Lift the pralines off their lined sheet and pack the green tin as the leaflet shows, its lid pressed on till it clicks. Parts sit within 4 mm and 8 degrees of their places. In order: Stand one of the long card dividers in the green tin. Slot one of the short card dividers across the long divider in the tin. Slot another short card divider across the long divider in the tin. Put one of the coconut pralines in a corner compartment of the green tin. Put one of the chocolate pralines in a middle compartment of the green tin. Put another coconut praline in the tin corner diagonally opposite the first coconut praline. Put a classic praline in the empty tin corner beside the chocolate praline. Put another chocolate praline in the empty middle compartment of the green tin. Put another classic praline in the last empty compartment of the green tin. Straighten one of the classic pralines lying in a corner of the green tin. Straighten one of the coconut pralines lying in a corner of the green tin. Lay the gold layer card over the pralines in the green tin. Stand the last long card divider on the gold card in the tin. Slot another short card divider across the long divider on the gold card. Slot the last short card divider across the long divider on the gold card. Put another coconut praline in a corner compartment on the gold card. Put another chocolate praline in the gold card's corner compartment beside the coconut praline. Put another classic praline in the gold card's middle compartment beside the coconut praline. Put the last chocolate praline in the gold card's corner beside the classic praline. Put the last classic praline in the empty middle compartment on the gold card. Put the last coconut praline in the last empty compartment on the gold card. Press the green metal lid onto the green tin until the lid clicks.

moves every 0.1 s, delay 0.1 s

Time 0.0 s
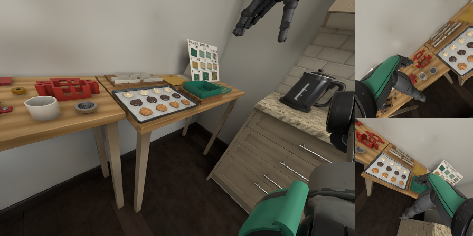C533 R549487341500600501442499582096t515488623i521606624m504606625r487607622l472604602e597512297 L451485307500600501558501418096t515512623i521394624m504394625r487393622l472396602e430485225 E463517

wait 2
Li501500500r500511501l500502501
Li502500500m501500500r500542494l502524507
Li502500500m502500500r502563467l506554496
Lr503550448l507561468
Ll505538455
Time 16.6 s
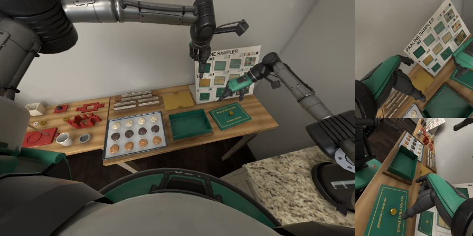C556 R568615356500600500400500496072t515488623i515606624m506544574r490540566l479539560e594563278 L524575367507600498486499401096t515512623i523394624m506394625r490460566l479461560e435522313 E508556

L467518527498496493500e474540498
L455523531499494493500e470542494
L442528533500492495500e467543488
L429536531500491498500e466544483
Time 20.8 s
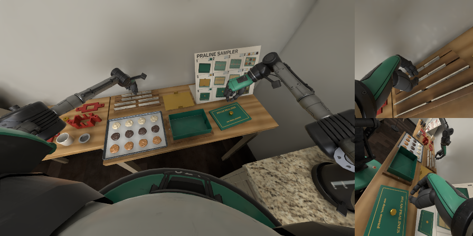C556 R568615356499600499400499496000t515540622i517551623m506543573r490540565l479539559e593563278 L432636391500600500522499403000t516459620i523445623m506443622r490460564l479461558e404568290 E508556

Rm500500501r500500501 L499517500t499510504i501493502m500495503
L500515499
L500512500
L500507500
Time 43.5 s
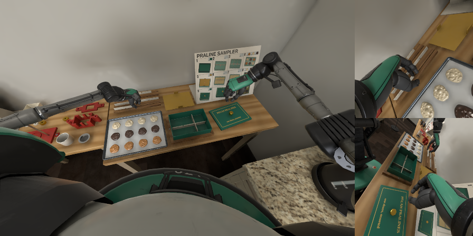C556 R568615355499600499400499496002t515534624i516559625m506543574r490540566l478539560e593563278 L435631363502600502489502401015t515468624i524438625m506438625r491460566l478461559e383557271 E508556

L454505510499482501500e497494499
L457505510499483501500
L466503508499486501500
L476502505499490501500
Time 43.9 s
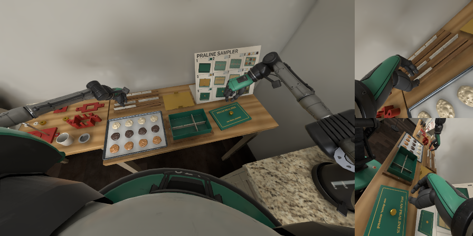C556 R568615355499600499400499496002t515534624i516559625m506543574r490540566l478539560e593563278 L418633366501600500513500401015t515468624i524438625m506438625r491460566l478461559e382556271 E508556

L488501502500495501500
hold
hold
hold
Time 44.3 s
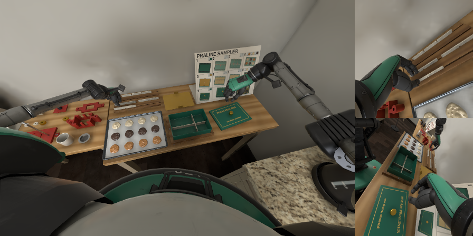C556 R568615355499600499400499496002t515534624i516559625m506543574r490540566l478539560e593563278 L411633368500600500522500403015t515468624i524438625m506438625r491460566l478461559e382556270 E508556

L500500500
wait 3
L500498501
hold
hold
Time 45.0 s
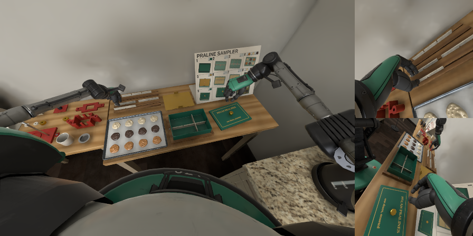C556 R568615355499600499400499496002t515534624i516559625m506543574r490540566l478539560e593563278 L411633368500600500522500402015t515468624i524438625m506438625r491460566l478461559e382556271 E508556

hold
hold
L500499500
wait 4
L501499500
L501499500500499499500
hold
L500500499500500500500
hold
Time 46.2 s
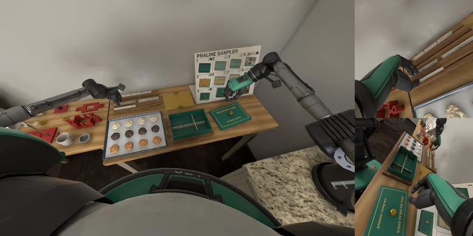C556 R568615355499600499400499496002t515534624i516559625m506543574r490540566l478539560e593563278 L411633368501600500523500403015t515468624i524438625m506438625r491460566l478461559e382556271 E508556

hold
hold
L499500500
L499500500500501500500
hold
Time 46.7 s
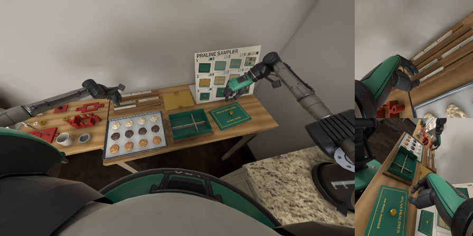C556 R568615355499600499400499496002t515534624i516559625m506543574r490540566l478539560e593563278 L411633368500600500522500403015t515468624i524438625m506438625r491460566l478461559e382556271 E508556

L500500499
hold
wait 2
L500500500500499501500
hold
